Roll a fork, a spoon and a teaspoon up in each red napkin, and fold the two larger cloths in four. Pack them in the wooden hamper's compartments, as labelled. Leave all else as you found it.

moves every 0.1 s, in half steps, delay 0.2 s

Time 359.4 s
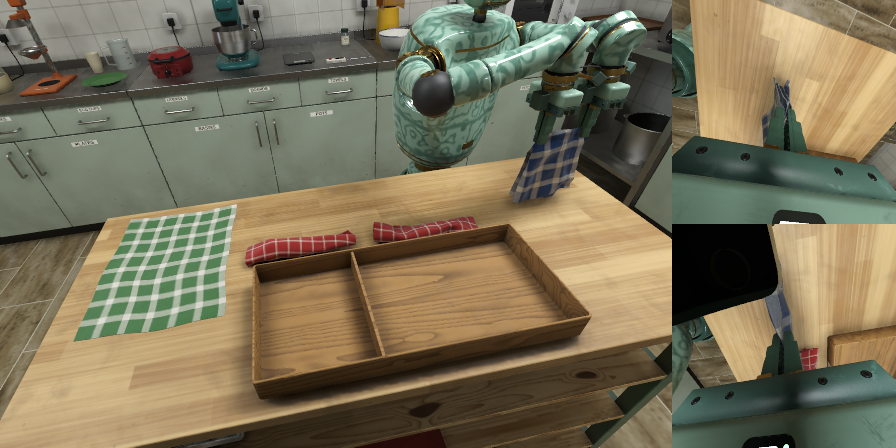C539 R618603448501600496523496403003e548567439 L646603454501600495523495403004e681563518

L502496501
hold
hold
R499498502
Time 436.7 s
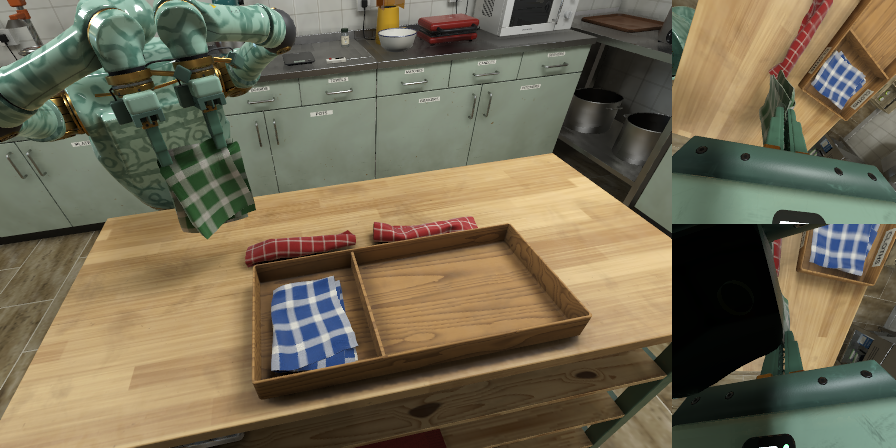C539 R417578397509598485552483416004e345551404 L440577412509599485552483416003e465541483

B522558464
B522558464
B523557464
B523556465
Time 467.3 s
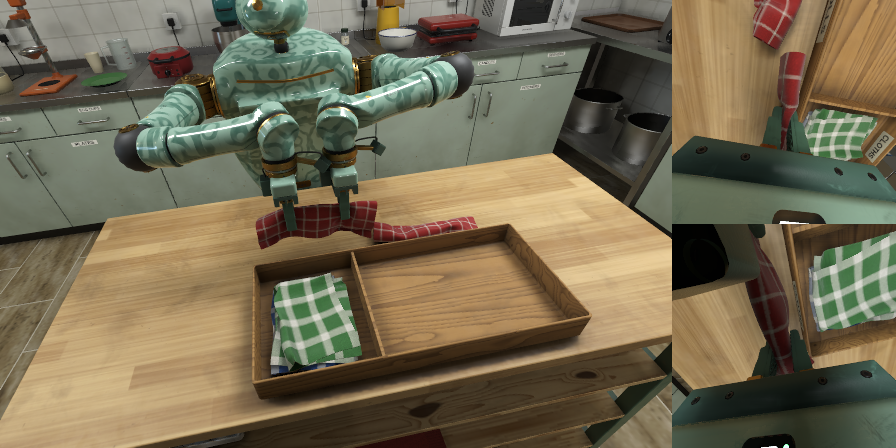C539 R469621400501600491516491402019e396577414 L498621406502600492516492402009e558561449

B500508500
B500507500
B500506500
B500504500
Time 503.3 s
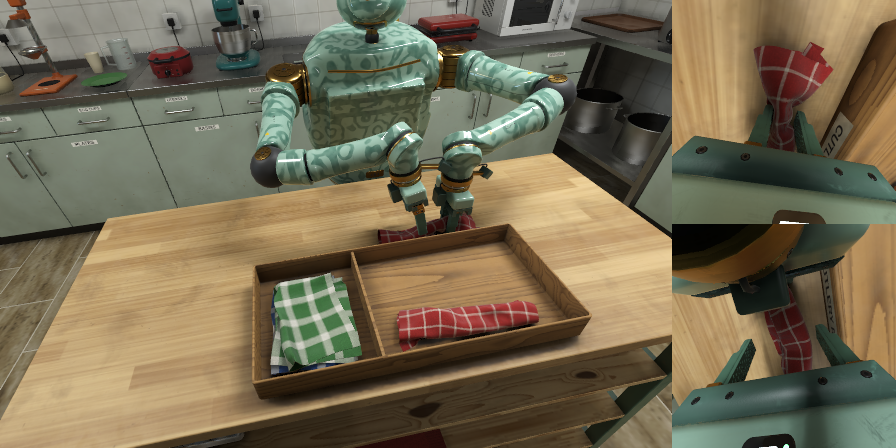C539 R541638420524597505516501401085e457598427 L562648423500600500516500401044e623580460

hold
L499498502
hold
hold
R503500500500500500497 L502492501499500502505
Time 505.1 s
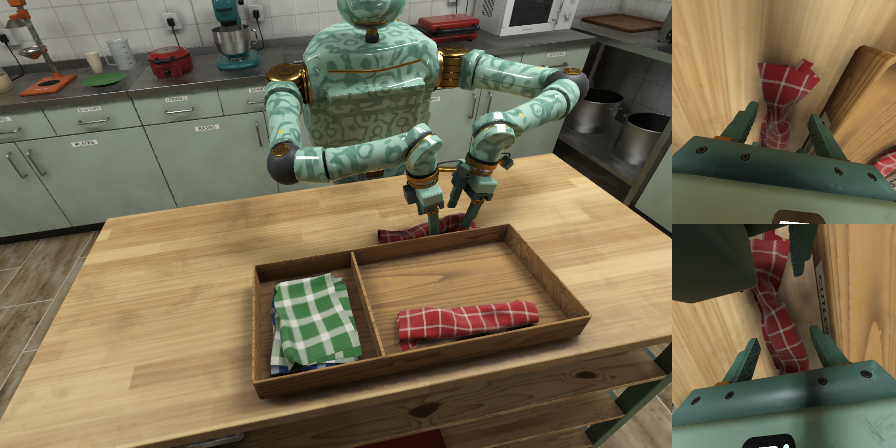C539 R548640419519598504516501401070e467597426 L568639424481598496516499401070e636580470

R498504503 L496502502
R495508504500500500503 L494508505
R493514503 L493514507
R493518503 L493518507
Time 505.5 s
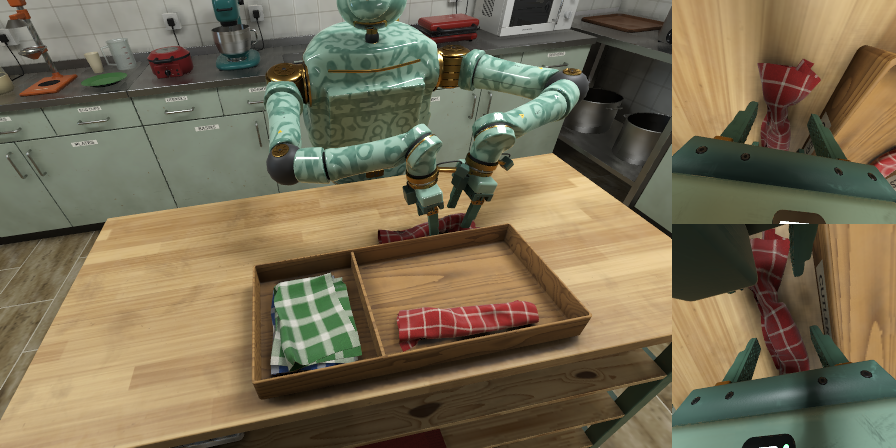C539 R548641419519598504516501401071e467597427 L568640424481598496516499401070e636581470

R496520502 L493522507
R498522503 L494522505
R499524502 L495522504
R500520500 L496520502
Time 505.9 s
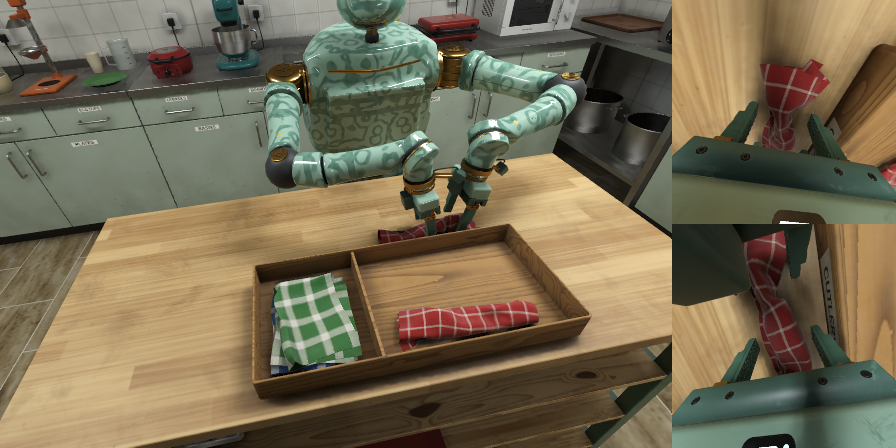C539 R547645420519598504516501401073e465600427 L566645425481598496516500401070e635583470

R500516500 L497516500
R499512502 L499512502
hold
hold
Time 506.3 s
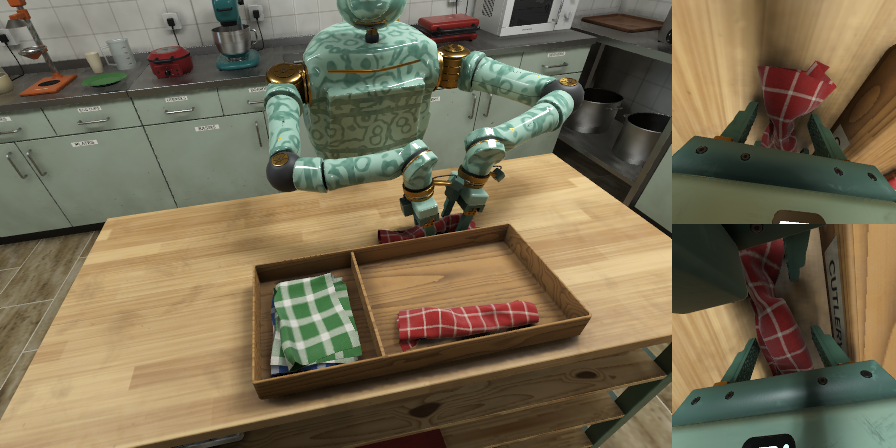C539 R547649420519598504516501401073e465603428 L566649425481598497516500401070e635586469

hold
R500498500500500500496 L500498500500502500496
hold
R500498500500500500496
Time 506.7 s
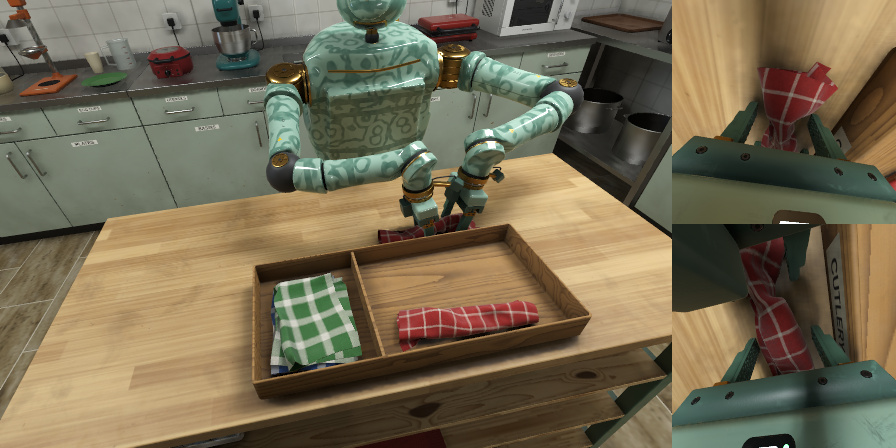C539 R547650420519598504516501401072e465603428 L566649425481598496516500401069e635586469

hold
R500500503500500500496 L499500502500498500496
hold
R499500502500500500496 L499500502500500500496
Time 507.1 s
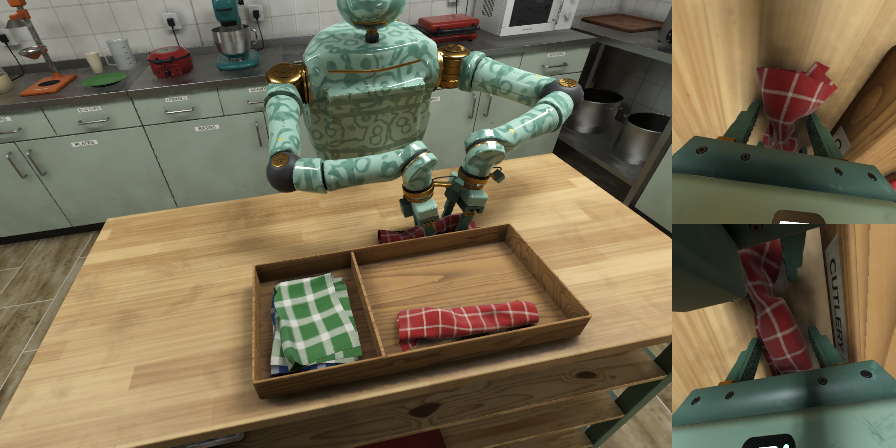C539 R547650419519598504516501401061e465603428 L566649425481598497516500401062e634586469

hold
R500498500500500500497
L502498501
hold
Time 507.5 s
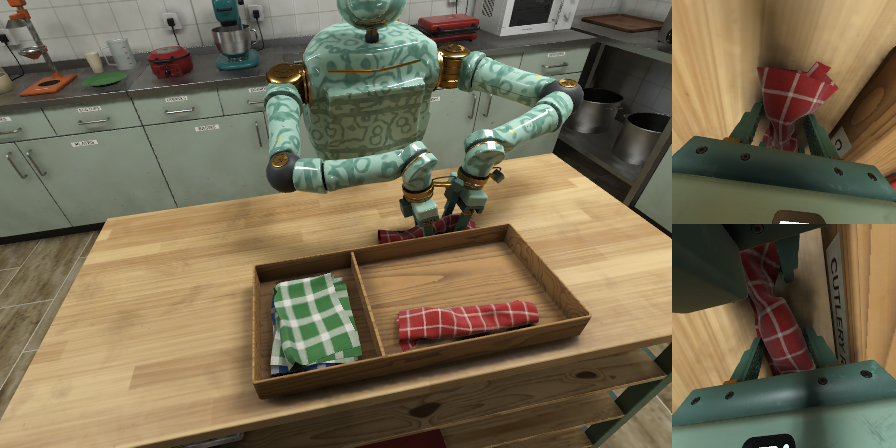C539 R547650420519598504516501401054e465603428 L566649425481598497516500401058e634586469

hold
R499498502500500500496 L499498502500500500496
hold
R499500502498500499497 L499500502498500499496
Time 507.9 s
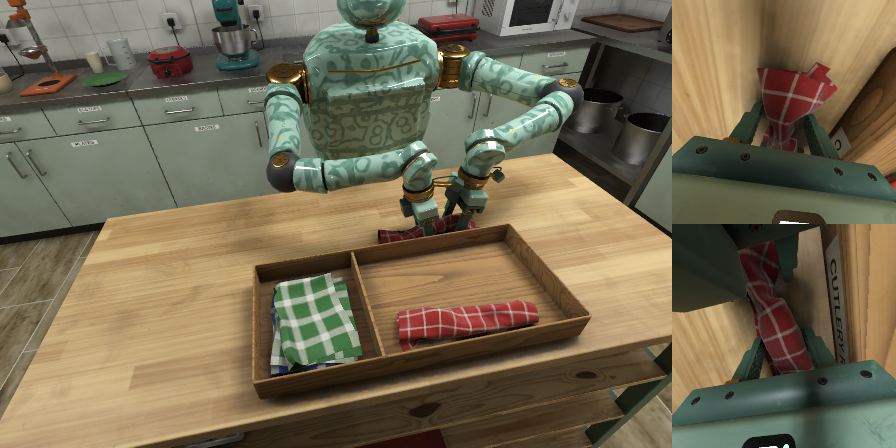C539 R547650420519598504516501401050e465603428 L566649425481598497516500401056e635586469

hold
R500498500500500500500 L499498502500500500497
R500498500 L500498500
hold
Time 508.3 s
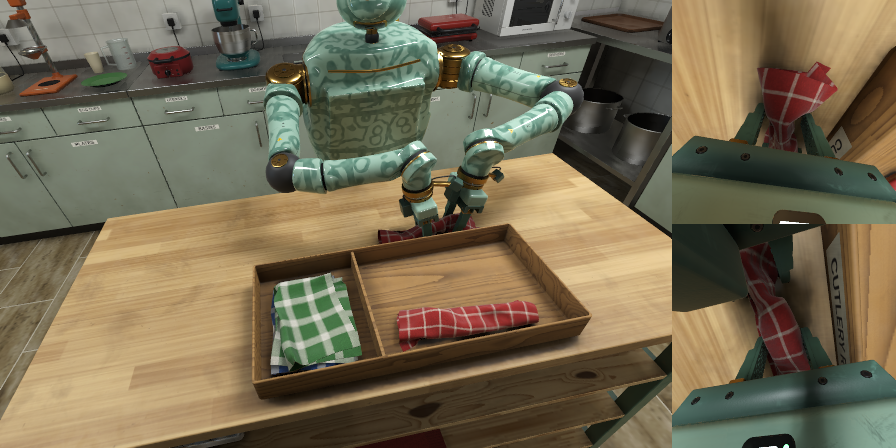C539 R547650420519598503516500401047e465604428 L566649426482598496516499401047e635586469

hold
R499500502500500500496 L499500502500500500496
hold
R502498501500500500496 L499498502500500500496
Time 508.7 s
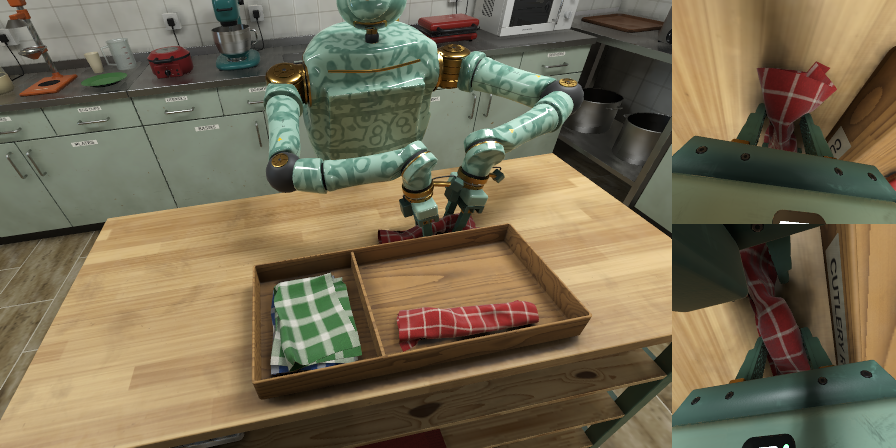C539 R547650420519598504516500401047e465603428 L566649425482598496516499401043e634586469

R502498501500500500496
hold
hold
R499500502500500500496 L502500501500500500496
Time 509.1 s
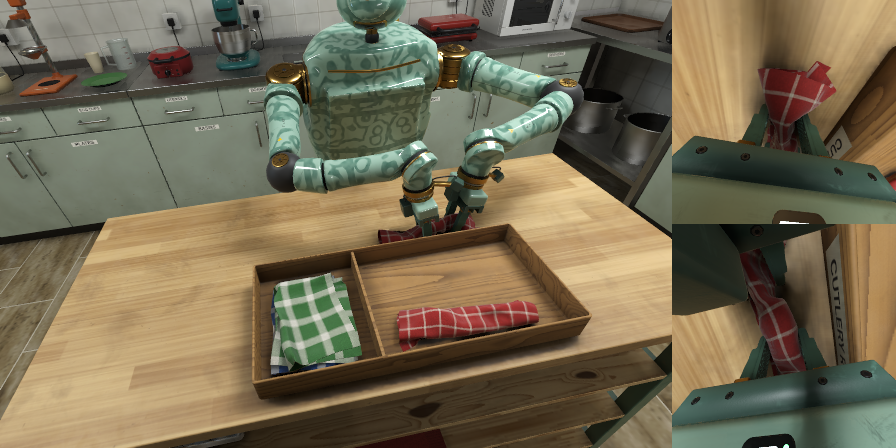C539 R547650420519598504516501401039e465603428 L566649425482598496516499401039e634586469

hold
R500498500500500500496 L500498500500500500496
R500498500
hold
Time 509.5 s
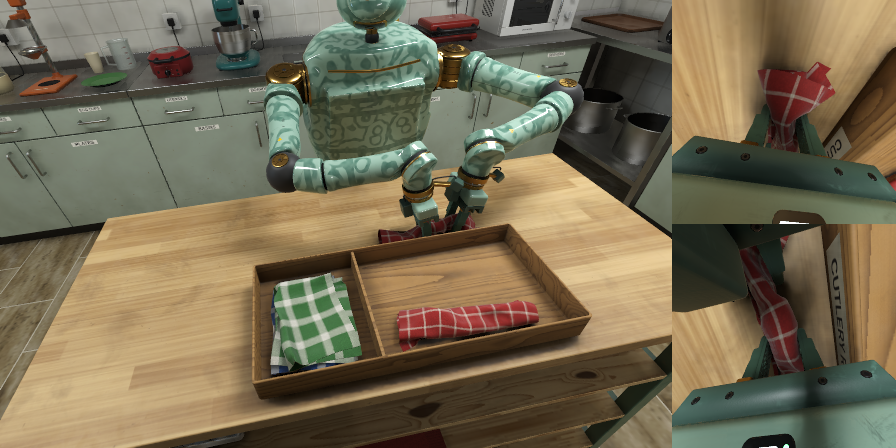C539 R547650420519598504516501401031e465603428 L566649425481598496516499401032e635586469

L499500502
R499500502500500500496 L499500502500500500496
hold
R499498502500500500496 L502498501500500500496
hold
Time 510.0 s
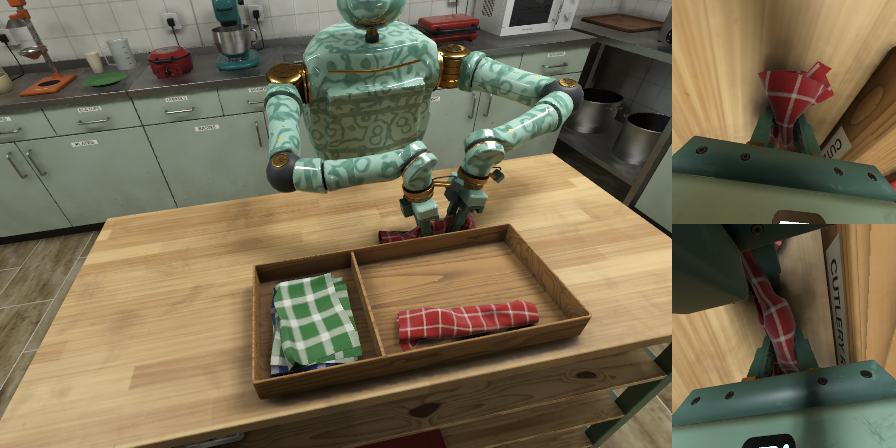C539 R547650420519598504516501401027e465603428 L566649425481598496516500401028e634586469

L499500502
R500500500
Re503508502
hold
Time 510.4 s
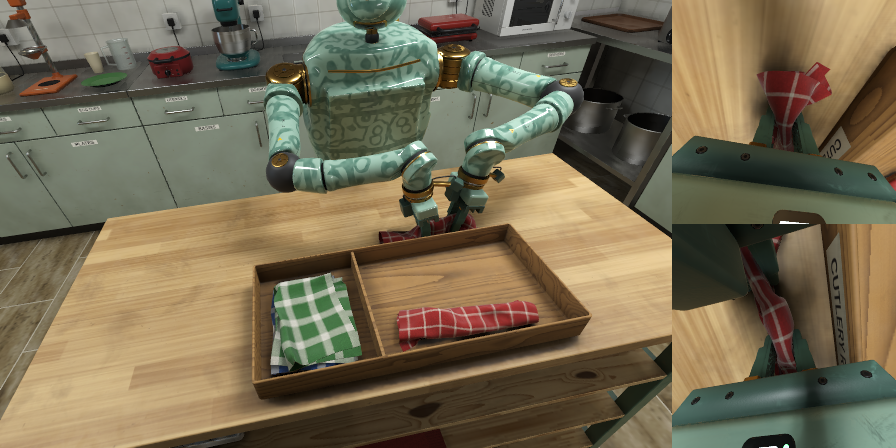C539 R547650420519598504516501401023e465603428 L566649425481598496516500401024e635586469

hold
hold
R500498500500500500496 L500498500500500500496
hold
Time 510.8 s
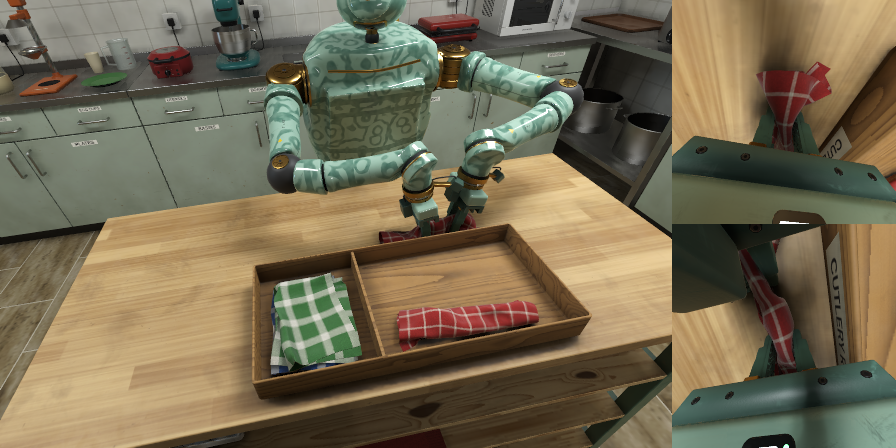C539 R547650420519598504516501401023e465604428 L566649425482598497516500401024e634586469

R499498502498500499496 L499500502500500500496
hold
hold
hold
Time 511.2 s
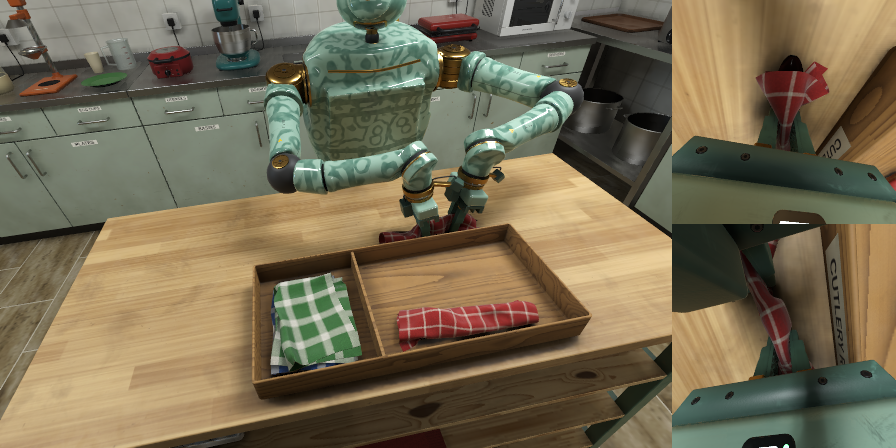C539 R547650420519598504516500401016e465604428 L566649425481598497516500401016e634586469

R502500501500500500496 L502500501500500500496
hold
R500500500500500500497 L499500502500500500497
hold
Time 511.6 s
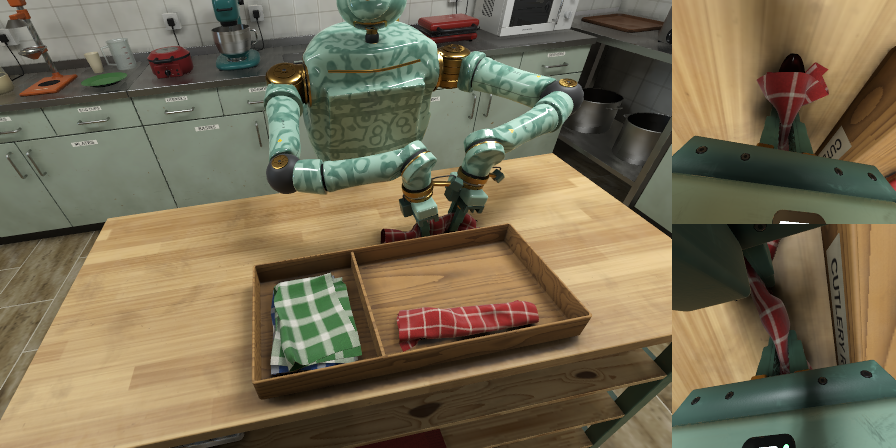C539 R547650420519598504516500401012e465604428 L566649425481598496516500401013e635586469

R498500499500502500497 L499500502500502500497
hold
hold
hold
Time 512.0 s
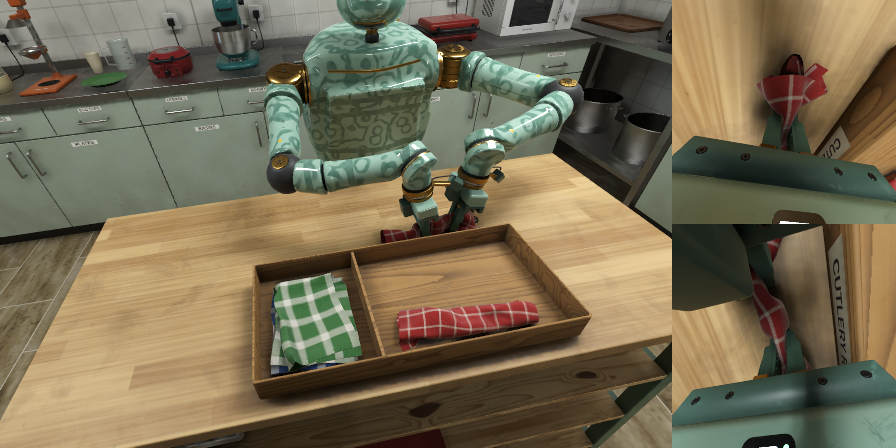C539 R547650420519598504517501401009e465605428 L566649425482598496516499401009e635586469

L499500504500500500497
R500498497499502502500
hold
hold
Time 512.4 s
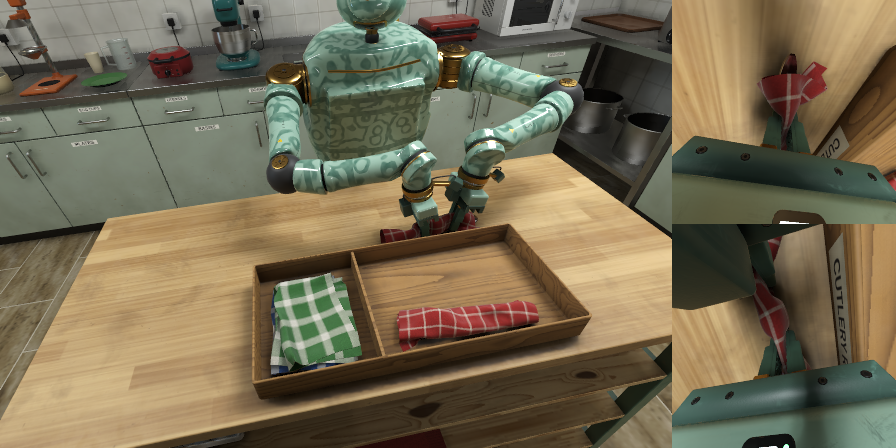C539 R547650420519598504517501401008e465605428 L566649425482598496517499401008e635586469

hold
R500492497 L498494506
R500486497 L499486504
R500476497 L498478503
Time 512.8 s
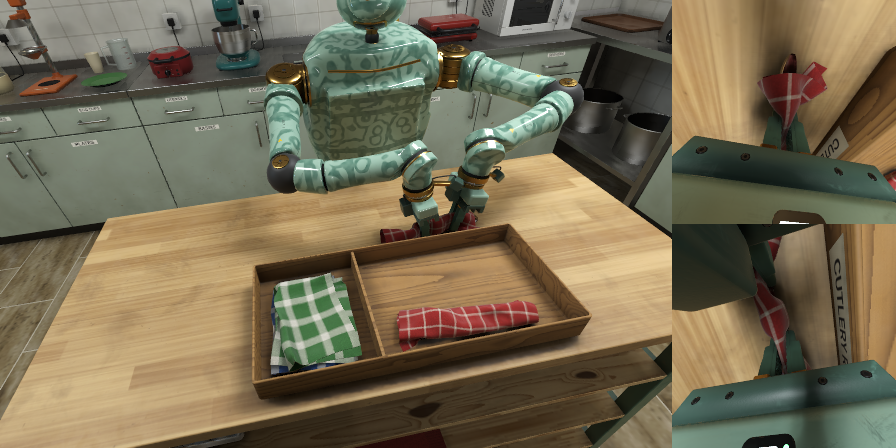C539 R547650420519598504517501401008e465604428 L566649425482598496518499402008e635586469

R497468498 L496470505
R497462498 L496462505
R498460499 L499460504
R500458497 L499460502500506500500
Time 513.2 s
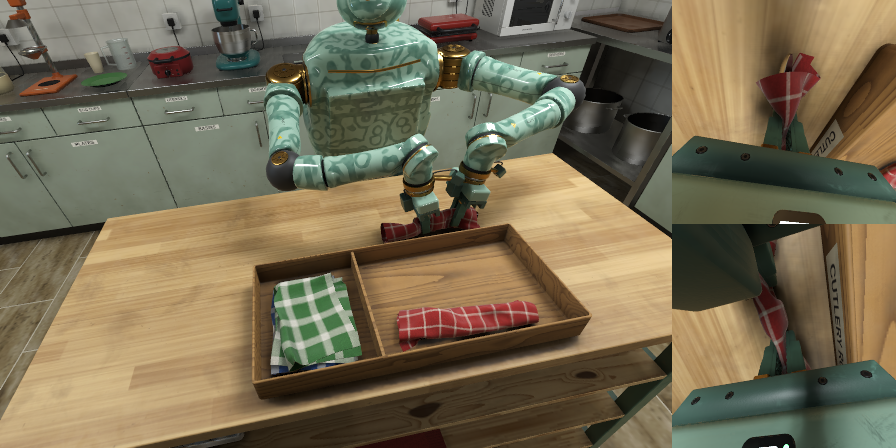C539 R547645421519598504517501401008e465601427 L566645425482598496518499402007e635583469

R498458496498504499497 L497458500
R495458496498506499500 L496458499500508500500
R494458495497506500500 L493458500498508499500
R492458494497506500500 L493460500498508499500
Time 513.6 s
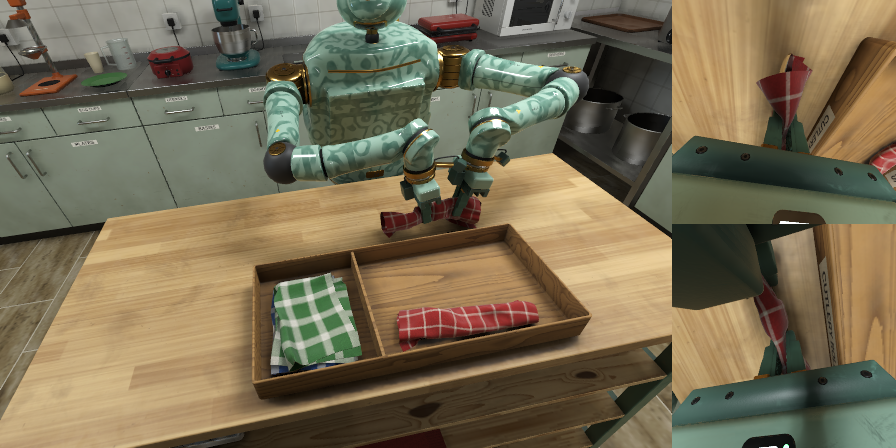C539 R547637421519598504516500401007e465596426 L566636424481598496516499401007e635579469

R490460493497506500500 L491462499498508499500
R488464489497508500500 L489466492498508499500
R488466486497508500500 L488468486498508499500
R487470481496508499500 L487474483498508499500
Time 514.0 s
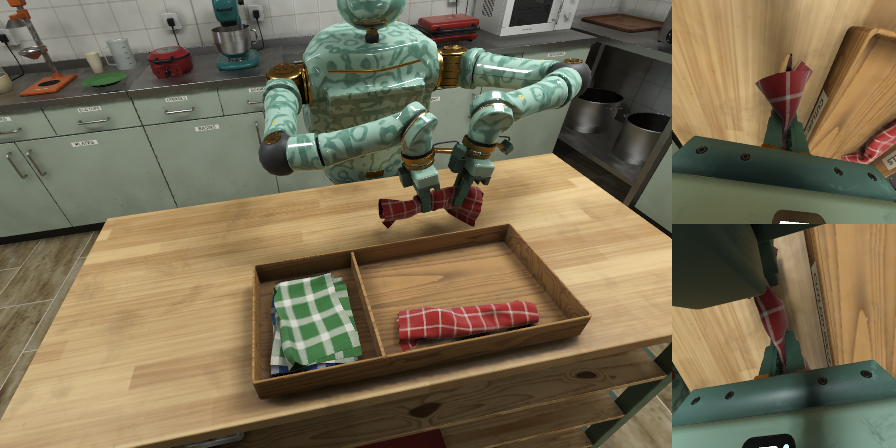C539 R545629420519598501513499401007e464589425 L564628423482598495512497401007e634574468

R488474476496508499500 L488478479496508499500
R489480477496506499500 L488484482496508499500
R491486481498506499500 L492488487
hold
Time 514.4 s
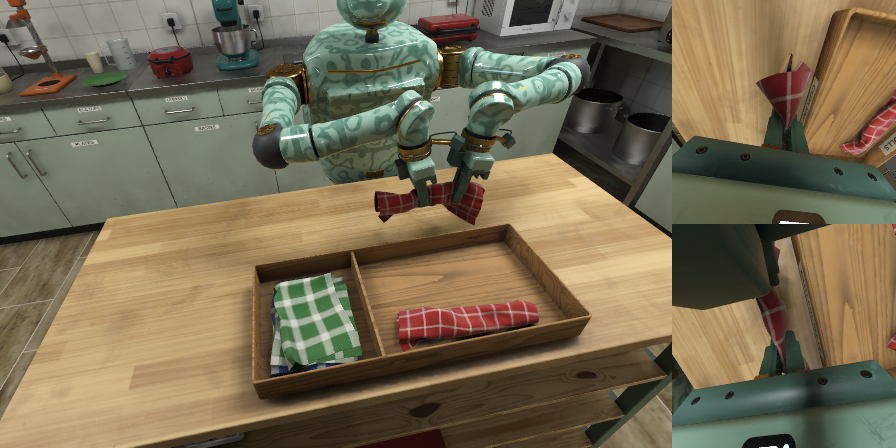C539 R543623417520598498508497400007e461585424 L562622419482598494508495400007e630571466

hold
R498496496
hold
hold
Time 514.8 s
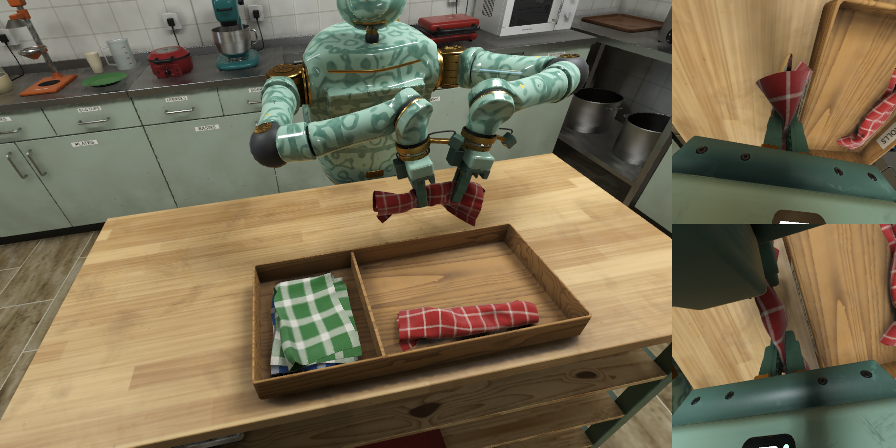C539 R542622415520598497506496400007e460584424 L561621417482598493507495400007e629570464

hold
hold
hold
hold
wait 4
